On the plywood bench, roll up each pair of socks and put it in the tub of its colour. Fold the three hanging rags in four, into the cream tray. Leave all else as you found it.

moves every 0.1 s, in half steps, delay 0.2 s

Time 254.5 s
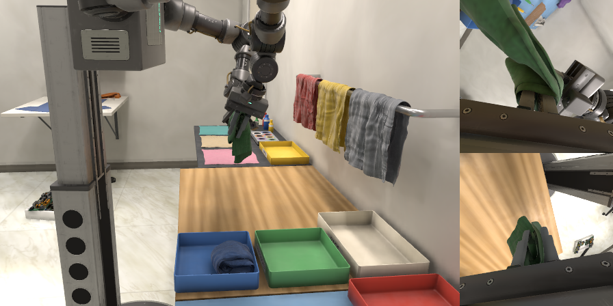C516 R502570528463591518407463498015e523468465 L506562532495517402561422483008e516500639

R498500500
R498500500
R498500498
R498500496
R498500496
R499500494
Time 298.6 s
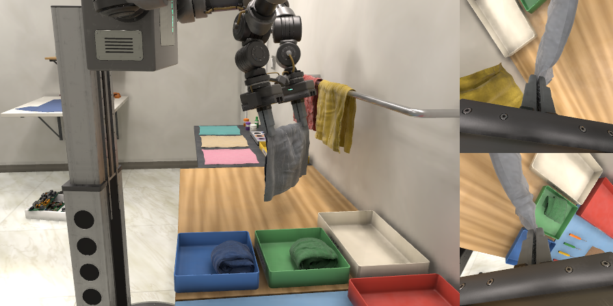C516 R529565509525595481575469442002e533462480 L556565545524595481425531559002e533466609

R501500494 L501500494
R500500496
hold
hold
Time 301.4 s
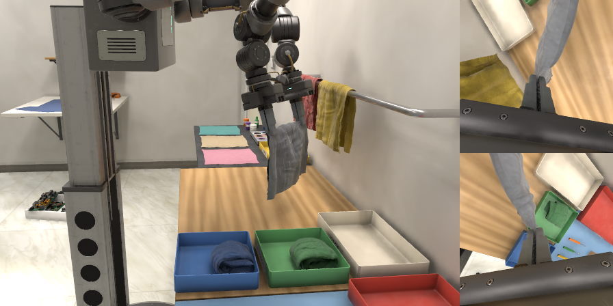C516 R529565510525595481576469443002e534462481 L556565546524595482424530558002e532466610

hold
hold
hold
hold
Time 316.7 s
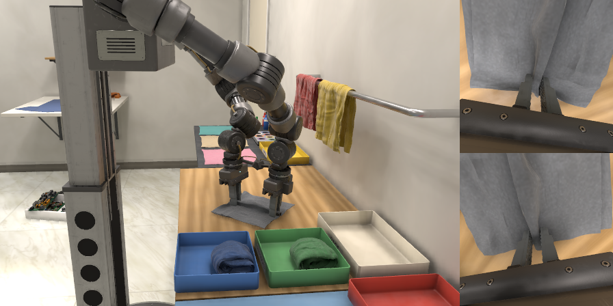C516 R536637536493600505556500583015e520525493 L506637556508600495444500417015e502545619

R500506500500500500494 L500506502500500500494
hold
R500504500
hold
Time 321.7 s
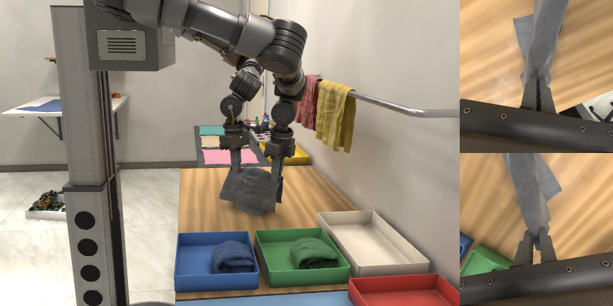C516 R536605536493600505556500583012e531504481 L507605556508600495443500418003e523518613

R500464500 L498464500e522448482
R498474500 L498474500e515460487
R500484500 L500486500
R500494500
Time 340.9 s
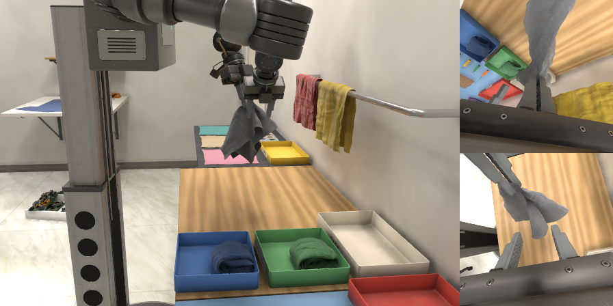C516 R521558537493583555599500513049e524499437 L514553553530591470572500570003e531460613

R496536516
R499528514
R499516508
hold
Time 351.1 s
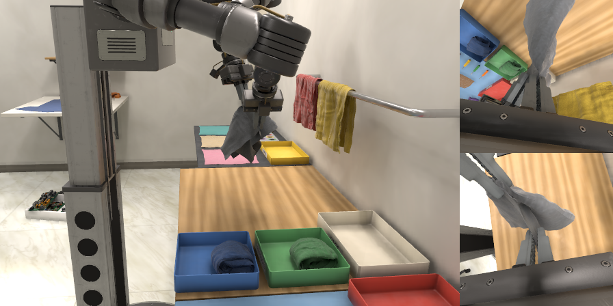C516 R521566541493583555599500513006e523505442 L514553553530591470572500570003e531460613

hold
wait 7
L500500500500500500517
hold
hold
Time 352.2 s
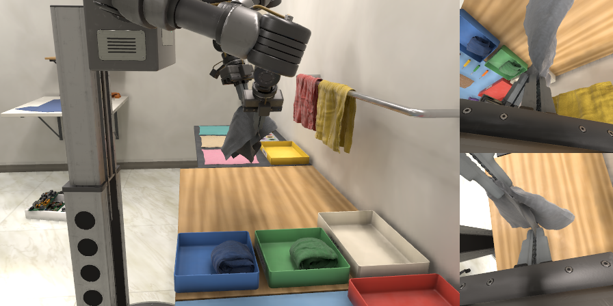C516 R521566541493583555599500513003e523505442 L514553553530591470572500570003e531460613

hold
hold
hold
L500500500500500500520
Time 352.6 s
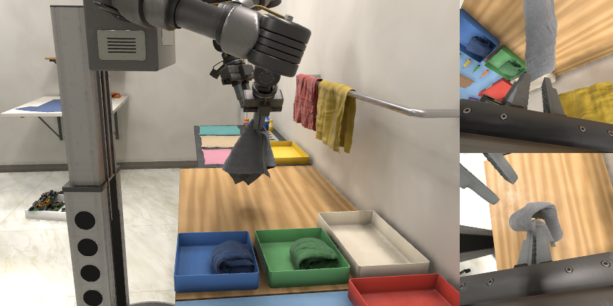C516 R521566541493583555599500513003e523505442 L514553553530591470572500570020e531460613

hold
hold
hold
L498498500500500500510
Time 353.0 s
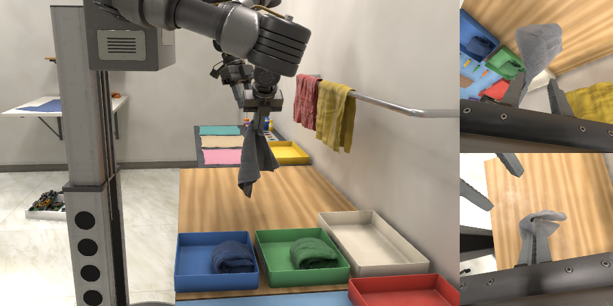C516 R521566541493583555599500513003e523505442 L514553553530591470572500570040e531460613

hold
hold
L500500500
R500498498498500500500 L502500504502496502500
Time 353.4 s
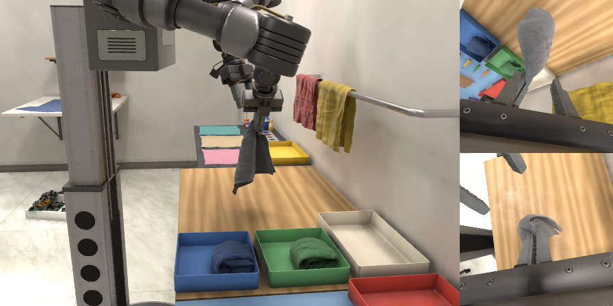C516 R521566541493583555599500513003e523505442 L514553553530591470572500570050e531460613

R502494496494500499500 L505498509504490504500
R503486490490500499500 L510494517507482509500
R505480486488500499500 L516492524509474515500
R508476483486500497500 L517490528510466519500
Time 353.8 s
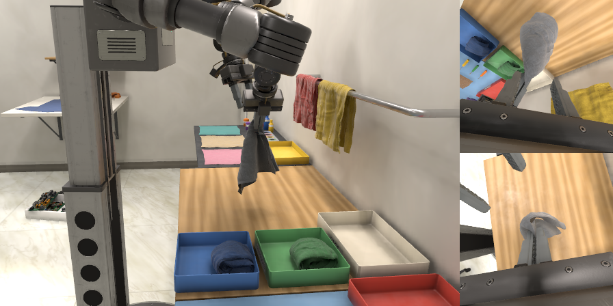C516 R521565540493584553599500513003e525503443 L515552554529592472569500572050e531458613

R508476483484500496500 L517492530512464519500
R508478483482500498500 L515492532512464519500e490468503
R506480484482500498500 L513494533512464519500
R507482487482500498500 L511496533510464519500
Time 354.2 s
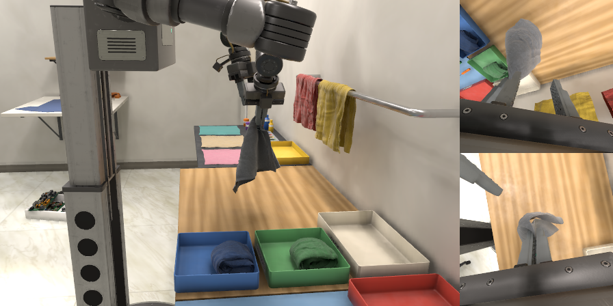C516 R523562537495589546599500513003e527498445 L518551559524596483554502584050e530453614

R505484490484500498500e517450532 L509498531508464519500
R505486492482500498500e517446532 L507500531504464518500
R505488494482500496500e515448534 L505502533500462518500
R502490496482500498500e513454535 L505504533498462516500
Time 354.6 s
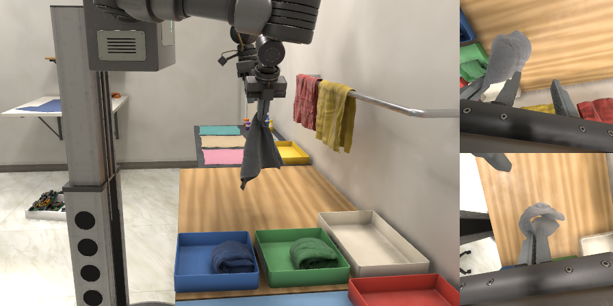C516 R524558534496594535599500512003e531487451 L520550565513599495530501595050e528450619

R502490496484500498500e512450539 L505504535498462516500
R503490494484500498500e510454537 L505506535498462516500
R503490494484500496500 L503504534496462516500
R505490494482500496500e506456545 L503506534496462518500
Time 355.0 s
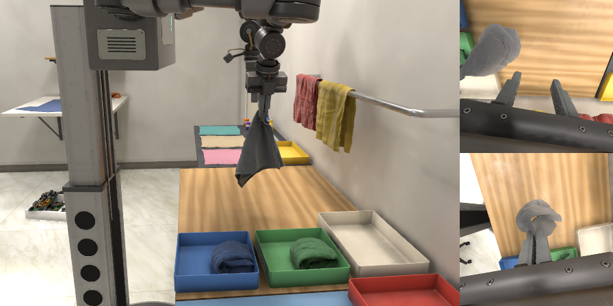C516 R524556533497597524599500513003e533478459 L521551572503600496505504600050e527452628

R503492494482502498500e504452547 L501508534496462518500
R503490494482500498500e502448546 L501508534498462518500
R502490496484500498500e500454544 L501508532498462516500
R502490496484500498500e500462542 L499510530498462516500
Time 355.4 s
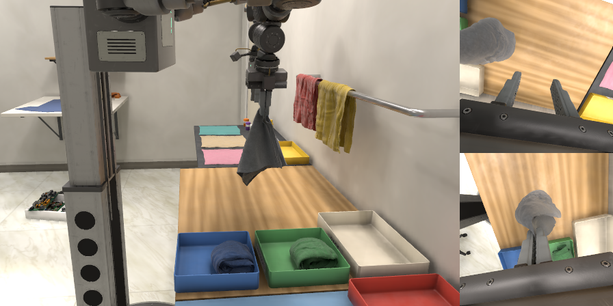C516 R525554532499599513599500512003e534469467 L522552578492599493479505598050e525455638

R503492494484500498500e498464544 L499510526496462516500
R501492494484500498500e496462544 L498508524496464516500
R503492494484500496500e494464546 L496510524496464516500
R502492496484500496500e494468544 L496510522494462516500
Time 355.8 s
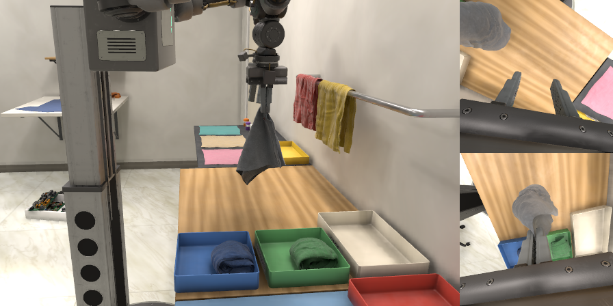C516 R526553531499600503599500512003e534464473 L522554583485598490457503590050e523457645

R502492496482500498500e494468544 L496510518489462513500
R502492496482500498500e492468545 L497510514483464510500
R500492496482500498500e489468547 L497512512481464508500
R500492496484500496500e488472545 L497514512479464508500
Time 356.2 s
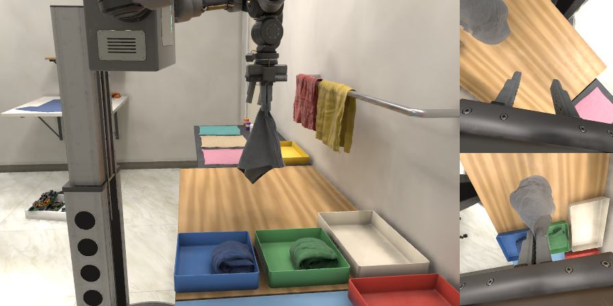C516 R526551530501600491599500512003e533456483 L521556588478595479434502575050e517463657

R500492496484500496500e485470547 L499514512479464506500
R503494494484500498500e486474545 L499514512481464508500
R501494494482500498500 L499514510481464508500
R501494494482500498500e483480549 L499518510481464508500
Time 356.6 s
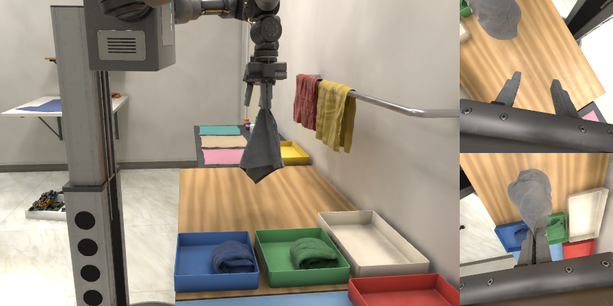C516 R527550530503598480599500512003e530450492 L521559590481590462418507557050e509471669

R500494496484500498500e481480548 L499520510479464508500
R502494496484500498500e479478548 L499520510479464508500
R500494496484500496500 L499520510479464508500
R500494496484500496500e479488548 L499520506481464506500
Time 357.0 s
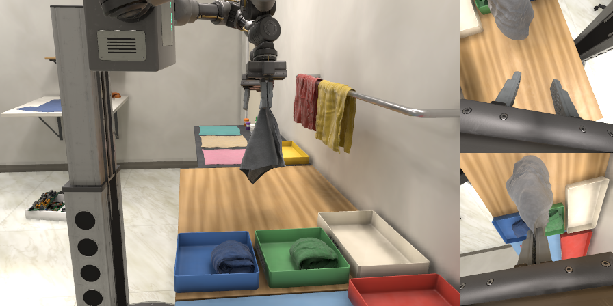C516 R527549529504595470599500512003e527447501 L521562592486583447407507535050e499478679

R500496496484500498500 L497520506481464508500
R502496496482500498500 L498522504479464508500
R501496494482500498500 L499524506479464508500
R500496496484500496500 L500522504481468506500
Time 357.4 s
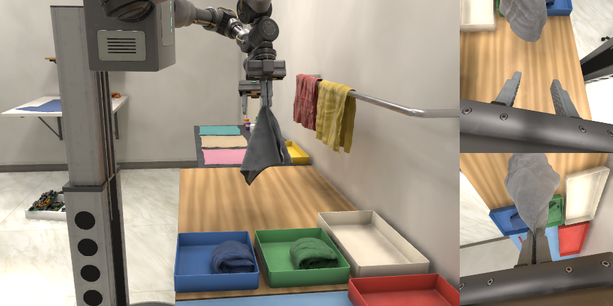C516 R527548528505591460599500512003e523445510 L520566593496575434401505511050e490486686

R500498498488500497500 L500516504485474505500
R500500498492500499500 L498510502492482503500
R500500496 L500504500496490502500
hold
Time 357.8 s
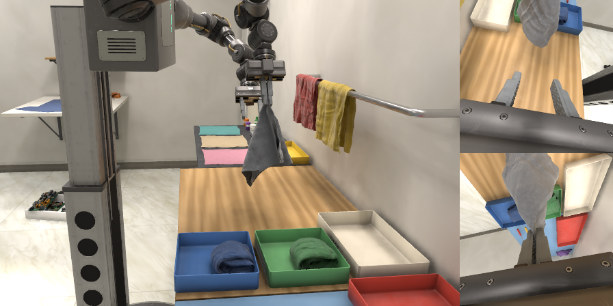C516 R527548528506587451599500512003e521447516 L520570594507567427400501490050e482491689

L500500498
hold
hold
hold
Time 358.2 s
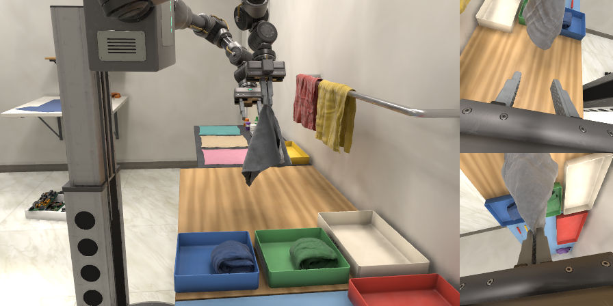C516 R527548527506586450599500512003e521447516 L520570594509567426401500488050e482491689

hold
hold
hold
hold
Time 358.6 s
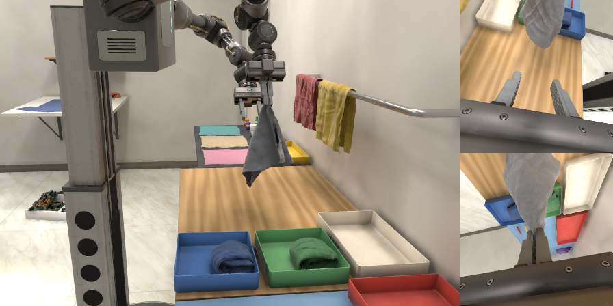C516 R527548527506586450599500512003e521447516 L520570594509567426401500488050e482491689

hold
hold
hold
hold
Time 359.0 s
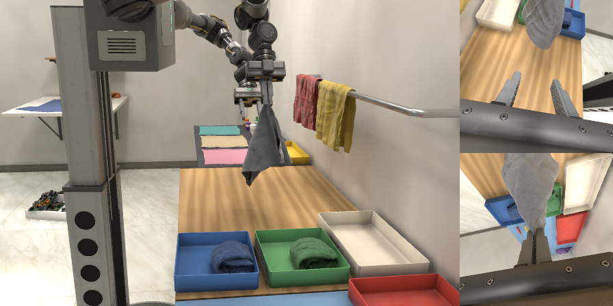C516 R527548527506586450599500512003e521447516 L520570594509567426401500488050e482491689

hold
hold
hold
hold
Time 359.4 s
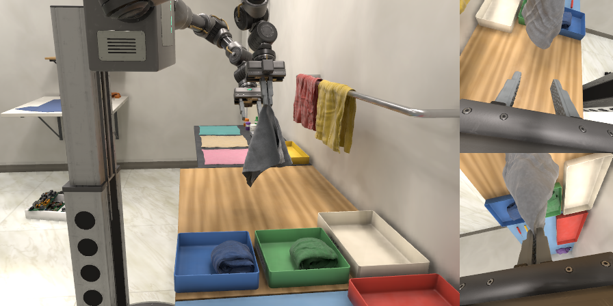C516 R527548527506586450599500512003e521447516 L520570594509567426401500488050e482491689

hold
R500500500500494500500 L500502498500502500500
R500500498502486500500 L498502496
R500500498502476500500 L499502492498502500500
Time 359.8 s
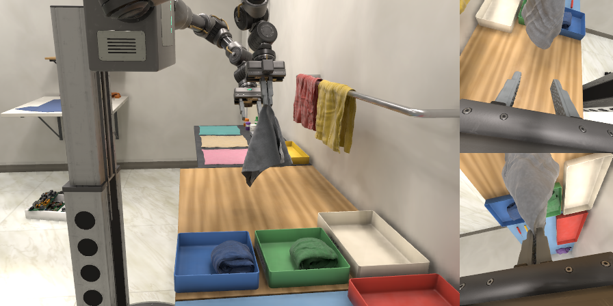C516 R527548527506586450599500513003e521447516 L520570594509567426401500488050e482491689

R498498498502470502500 L497502490496502500500
R498500500502466502500 L499502490
R500500500502464502500 L497502490498502500500
R500500498502464502500 L499502490498504500500
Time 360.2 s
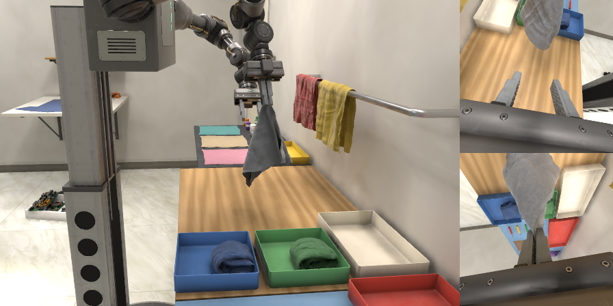C516 R527548527513587453596501528003e521445516 L520571593508566425401500489050e483492689

R502498498502464502500 L499502488496504500500e513498493
R502500500504466502500 L499502488e511502493
R502500500504466502500 L499502490498502500500e509500495
R500500500502466500500 L497502490498502500500
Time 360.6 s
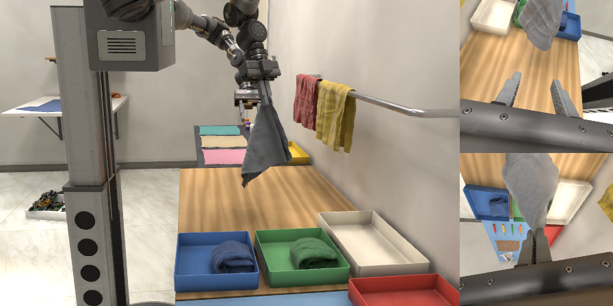C516 R528548527523588458587501550003e520443515 L520571591506564424400500491050e484492688

R500498502502464500500e494484497 L499502490498504500500
R500500504502464502500 L497504490496504500500
R502500502502464502500 L499502490
R502500502502464502500 L497502490498502500500
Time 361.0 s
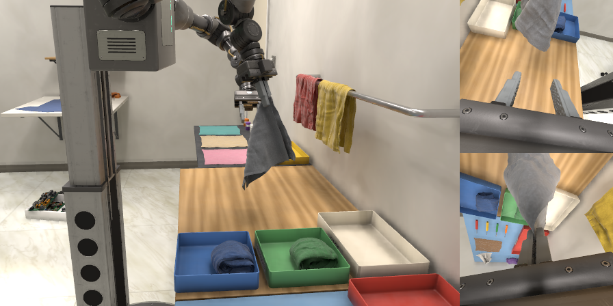C516 R528548527531589466573501569003e520441513 L520572589505563423400500493050e486493687

R504500500502464500500 L499502490498502500500
R502500502504466502500 L497504490
R502500502504466502500 L499504490496502500500
R500498504502464502500 L499502490496504500500
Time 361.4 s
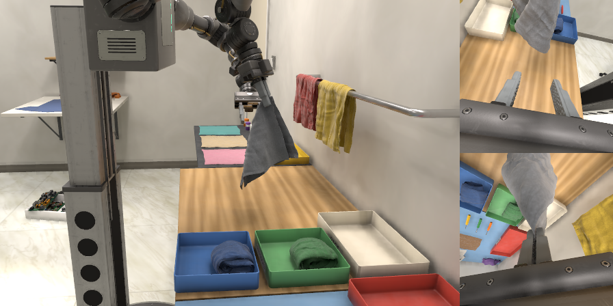C516 R528548528537590476552501585003e521439510 L519572587504562421400500495050e487494686

R502498502502464500500 L499502490
R502500504502464500500 L497502490498502500500
R502500504502464500500 L497502490498502500500
R500500504500464500500e506496478 L499502490496504500500
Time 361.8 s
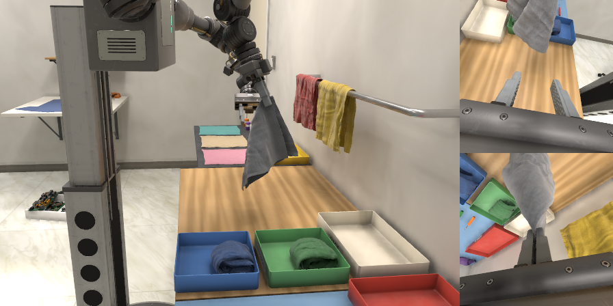C516 R528548528540590486534500594003e522438507 L519573585503560420400500497050e488495685

R502500504500464500500 L499502490
R502500504500464500500 L499504490498502500500
R504500504500464500500 L497502490498502500500
R504500504500466500500 L499502488498504500500
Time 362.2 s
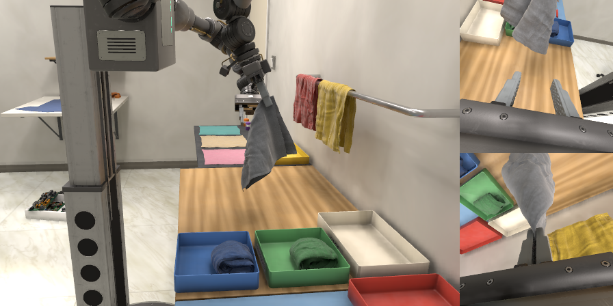C516 R529548529542591497507500600003e524438501 L519573583501558419400500499050e489497684

R504500504500466500500 L499502488496504500500
R504500504500466500500 L499502490
R503500506500464500500 L497504492498502502500
R503500506500464500500 L497502490498502500500
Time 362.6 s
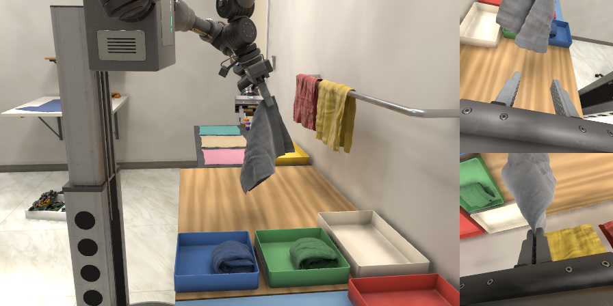C516 R530548530542591507484500599003e526439493 L518574581499557418400500501050e490498683

R503498506500464500500e509508453 L497502490496502500500
R503498506500464500500 L499502490496502500500
R503500506500464500500 L499502490
R503500506500464500500 L499502490498504500500
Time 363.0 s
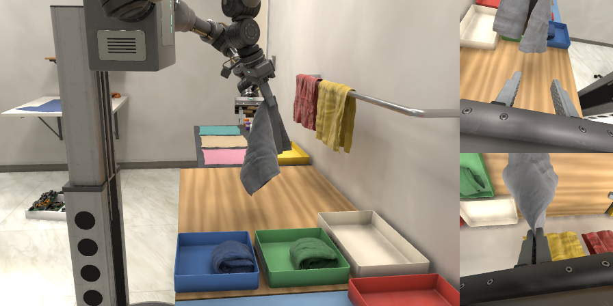C516 R530548532539591516461500592003e528441484 L518574579498555417400500502050e491499682

R504500504500464500500 L499502490498504500500
R506500505500464500500 L499504490498504500500
R505500507500466500500 L497504490498502500500
R503500506500472500500 L497502492498502500500
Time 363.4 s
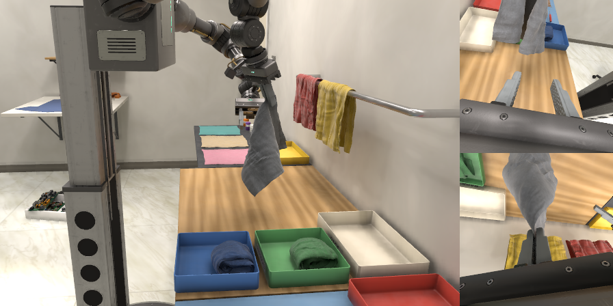C516 R531548533534591525441500581003e530445473 L518575577496554416400500504050e493500680

R502498504500480500500 L499500494498502500500
R500498502500488500500
hold
hold
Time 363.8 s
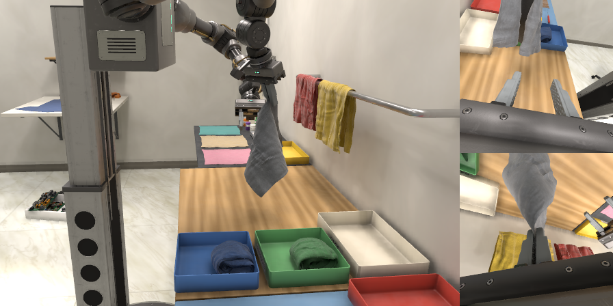C516 R532548534530591530430500571003e530448467 L518575576495553415400500506050e493501679

hold
hold
hold
R498502500
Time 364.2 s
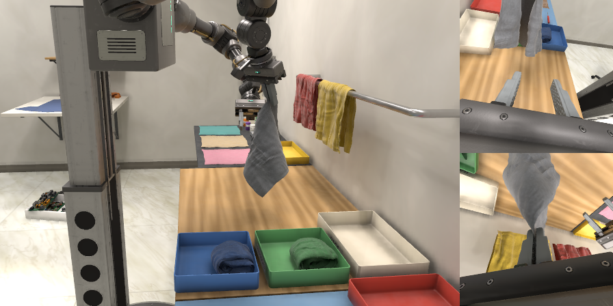C516 R532548534530591530429500571003e530448466 L518575576495553415400500506050e493501679

hold
hold
hold
hold
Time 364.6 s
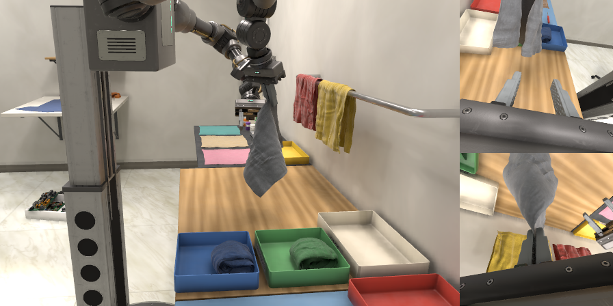C516 R531548534530591530429500571003e530448467 L518575576495553415400500506050e493501680

hold
hold
hold
hold
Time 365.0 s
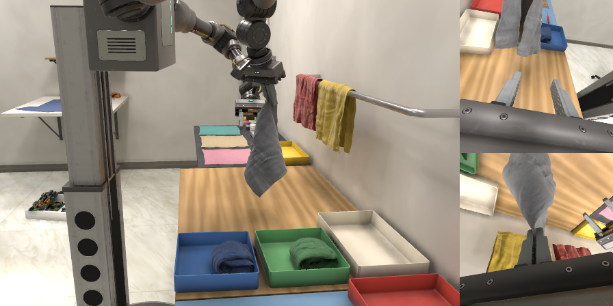C516 R531548534530591530429500571003e530448467 L518575576495553415400500506050e493501680

hold
hold
hold
hold
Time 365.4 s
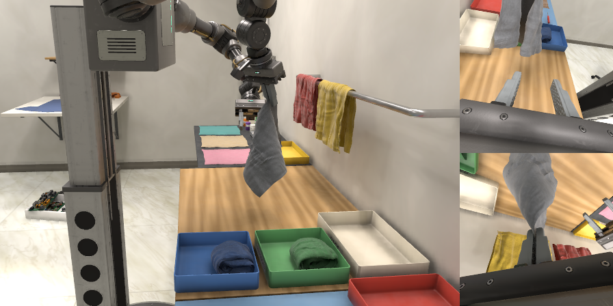C516 R531548534530591530429500571003e530448467 L518575576495553415400500506050e493501680

hold
hold
hold
hold
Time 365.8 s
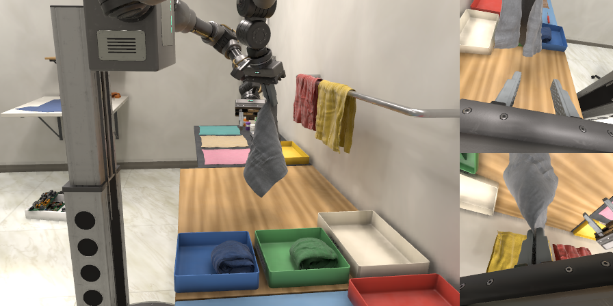C516 R531548534530591530429500571003e530448467 L518575576495553415400500506050e493501680

L507502495500502502500
L513502489497504506500
L524504482497506508500
L531504475497508512500
L531506469497510514500
L529508467497512514497
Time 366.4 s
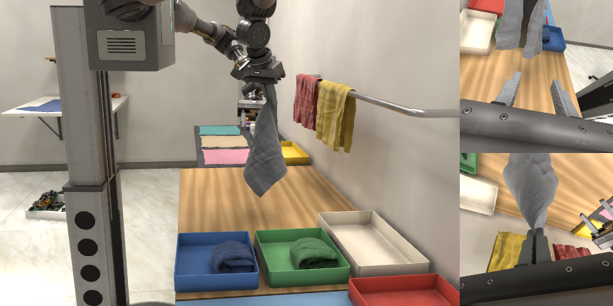C516 R531548534530591530429500571003e530448467 L521576574491552415400496509050e498502675

L524510464497512514500
L520510460497512514500
L514512459496512516500
L512512457494514516500
